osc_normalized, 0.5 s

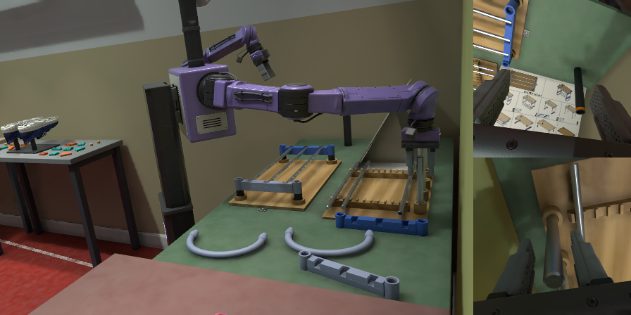R 544 -585 125, 0 0 -100, -73 68 0, 43. L 424 276 371, 32 -22 -92, 56 83 0, 94. Base. Camera -214 -1535 543, 23 94 -27, 96 -27 -12

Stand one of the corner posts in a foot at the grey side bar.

[0.001, 0.004, -0.092, 0.000, 0.000, 0.000, 0.08, 0.000, 0.000, 0.000, 0.000, 0.000, 0.000, -1.00, 0.000, 0.000, 0.000]
